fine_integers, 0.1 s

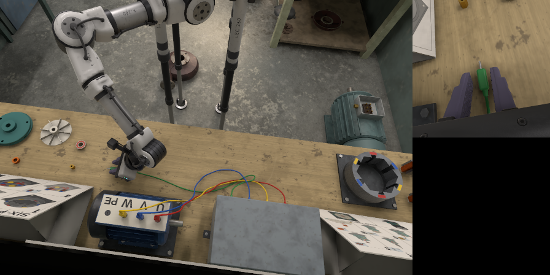R 692 -206 27, 1 -68 -73, -100 -1 0, 25. Camera 966 106 854, -46 -2 -89, -12 99 4
69213,-20568,2722,17900,-17785,7070,2481

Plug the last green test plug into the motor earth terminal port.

69253,-20698,2458,17901,-17797,7085,2481
